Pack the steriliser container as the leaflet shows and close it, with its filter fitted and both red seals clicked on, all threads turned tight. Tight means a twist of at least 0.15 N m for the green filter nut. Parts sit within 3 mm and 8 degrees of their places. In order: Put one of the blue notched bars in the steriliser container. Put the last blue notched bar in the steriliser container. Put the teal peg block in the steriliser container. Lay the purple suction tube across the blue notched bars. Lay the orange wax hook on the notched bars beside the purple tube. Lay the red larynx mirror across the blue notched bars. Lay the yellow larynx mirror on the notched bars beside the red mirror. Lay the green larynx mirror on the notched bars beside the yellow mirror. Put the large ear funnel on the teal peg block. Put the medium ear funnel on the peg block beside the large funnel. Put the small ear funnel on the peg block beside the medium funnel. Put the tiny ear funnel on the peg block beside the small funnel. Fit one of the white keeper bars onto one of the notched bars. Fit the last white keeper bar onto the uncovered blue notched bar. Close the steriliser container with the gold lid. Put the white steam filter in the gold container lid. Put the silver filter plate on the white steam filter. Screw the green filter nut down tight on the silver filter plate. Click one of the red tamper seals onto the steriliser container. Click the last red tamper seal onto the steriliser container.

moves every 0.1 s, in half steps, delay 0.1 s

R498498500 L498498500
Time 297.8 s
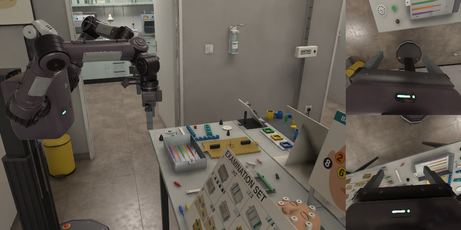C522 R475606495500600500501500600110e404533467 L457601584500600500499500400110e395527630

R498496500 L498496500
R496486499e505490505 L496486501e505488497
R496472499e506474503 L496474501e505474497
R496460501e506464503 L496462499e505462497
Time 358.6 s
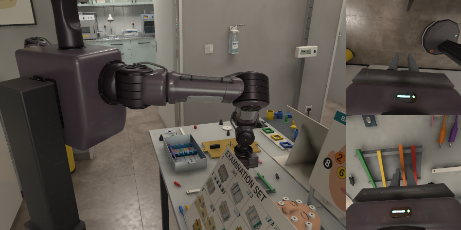C522 R562672484500600500401500483016e547556427 L411638590499600501518501402024e348543561

R499502498e500502509
Re500504504
R499498498501500502484
hold
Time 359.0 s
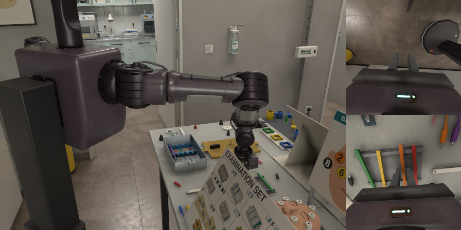C522 R562673484500600501402500483016e547556427 L411638590499600501518501402024e348543561

R499498498500500500500
hold
hold
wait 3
R497466499
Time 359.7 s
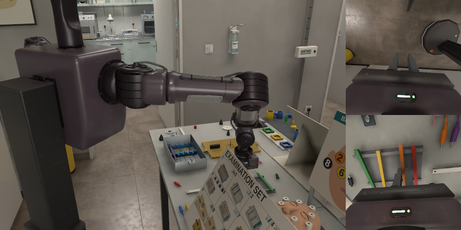C522 R563673484500600500402500483008e547556427 L411638590499600501518501402024e348543561

R496434502500498500500
R491418509500490500500
R480420518500476500500
R462446541500448500500
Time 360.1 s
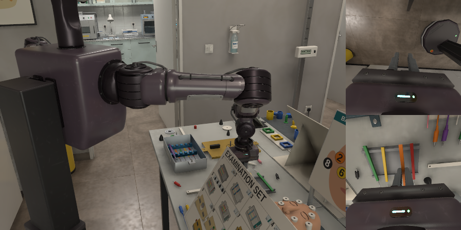C522 R561659485500600501403500477008e547550422 L411638590499600501518501402024e348543561

R445476562500420500500e501482561
R436492573499408498500e499482580
R435498575499406498500e495484586
R434500574500408500500
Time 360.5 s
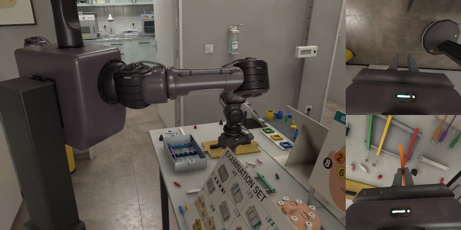C522 R550654499500600500433500426008e546546437 L411638590499600501518501402024e348543561

R434498572500408500500
R434498572502406499500
R434496574503406501500e471488586
R434498574500408500500e463486589
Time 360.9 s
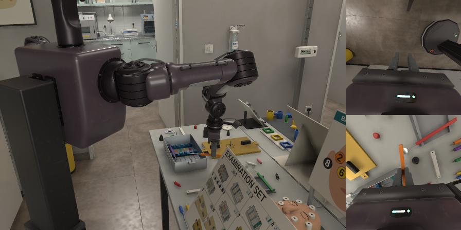C522 R535654516500600500498500400008e542544455 L411638590499600501518501402024e348543561

R436498573500408500500e455490590
R436498573502406499500e452496583
R436498573502406499500e448506579
R435498571502406499500e445510573
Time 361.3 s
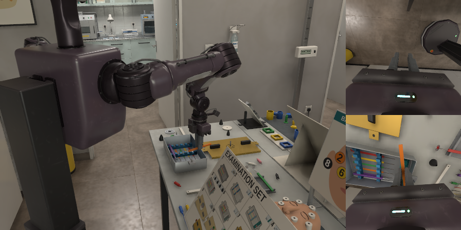C522 R521654533500600500564500423008e532543473 L411638590499600501518501402024e348544561

R435498571502406499500e438514572
R435498571500406500500e431512571
R439498569500410500500e430516564
R449500558502426499500e437518550
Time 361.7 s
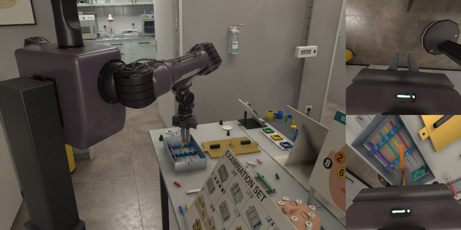C522 R507654549500600499599500484008e518545488 L411638590500600501518501402024e348543561

R462500541503444501500
R479502521501466502500
R494504505500486500500
R499504498e490514507
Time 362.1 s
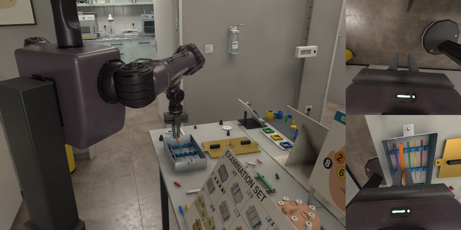C522 R500654558500600500598500520008e510547493 L411638590500600501518501402024e348543561

Re495512504
hold
hold
hold
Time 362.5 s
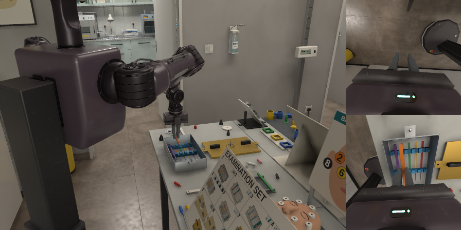C522 R500655558500600500598500521008e510547493 L411638590500600501518501402024e348543561

hold
hold
R502498495
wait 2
R500498496
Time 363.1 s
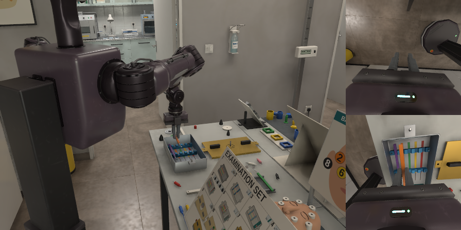C522 R500655558500600500598500521008e511547493 L411638590500600501518501402024e348543561

hold
R500506496
R502516495
R501526493
R500532496e491538504
R501534497e489542505
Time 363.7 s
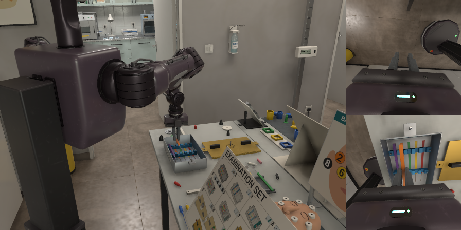C522 R500659557500600500598500521008e510552493 L411638590500600501518501402024e348543561

R500534496e486540508
R498528496
R499522494
R503514497
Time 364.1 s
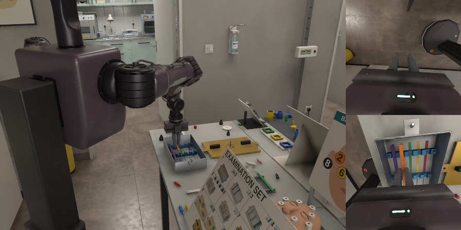C522 R500667557500600499598500521008e509558493 L411638590500600501518501402024e348543561

R500510496
hold
hold
R501498497
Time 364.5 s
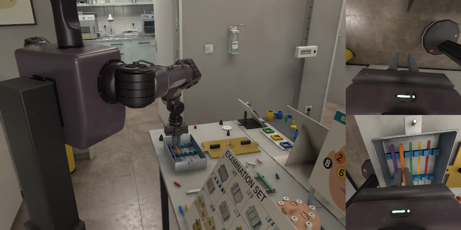C522 R500669557500600500598500521008e508559494 L411638590500600501518501402024e348543561

hold
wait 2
R501500497
R501502497
R498506496e489520505
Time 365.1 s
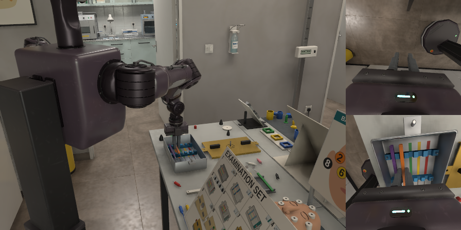C522 R500669558500600500598500520008e508559494 L411638590500600501518501402024e348543561

R498508496e489524505
R502510495
R500510496500500500500
R499508494
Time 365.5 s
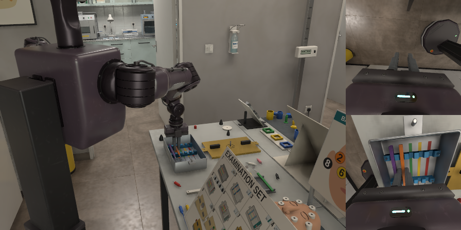C522 R500672557500600499598500521008e507563494 L411638590499600501518501402024e348543561

R500504496
hold
hold
R500500496500500500510
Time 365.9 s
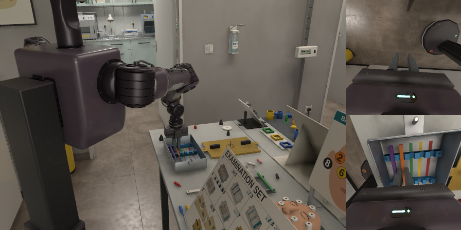C522 R500672557500600499598500520008e506563494 L411638590500600501518501402024e348543561

R500500496500500500505
hold
hold
hold
hold
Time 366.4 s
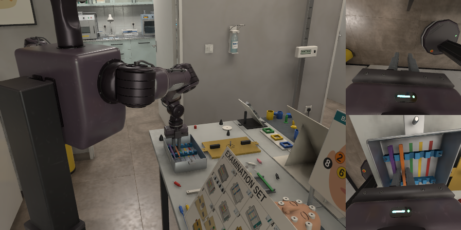C522 R500672557500600499598500520013e506563494 L411638590500600501518501402024e348543561

hold
R501488497
R501470497
R500442496
R501414493500500500503
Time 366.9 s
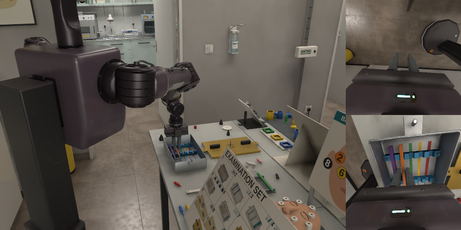C522 R500668558500600499598500521013e509558493 L411638590500600501518501402024e348543561

R511408482
R526426460
R545458436
R562486415501498502500
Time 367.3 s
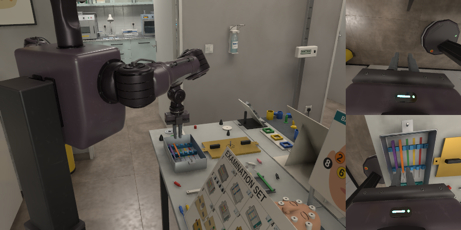C522 R504651552501600499598499521016e521547485 L411638590500600501518501402024e348543561

R572502402
R573506399500498500500
R571506400
R571506400498498501500
